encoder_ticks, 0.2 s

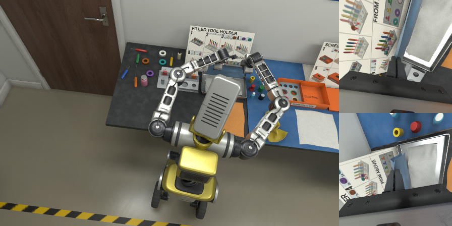R joints 101 31 -89 68 82 -77 -59, 642 -192 179, 46 5 -89, -88 -10 -46, 2. L joints 105 -2 -97 50 -97 80 -30, 623 -12 178, 45 5 -89, -88 -10 -46, 2. Torso joints 306. Base. Camera -487 112 1387, 49 6 -87, 22 -97 6
3199,2398,1041,2816,2980,1172,1381,2,3248,2022,948,2616,947,2961,1703,2,306,0,0,2048

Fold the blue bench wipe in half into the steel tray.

3194,2394,1044,2796,2977,1182,1366,1,3243,2002,945,2577,942,2954,1685,0,306,0,0,2048
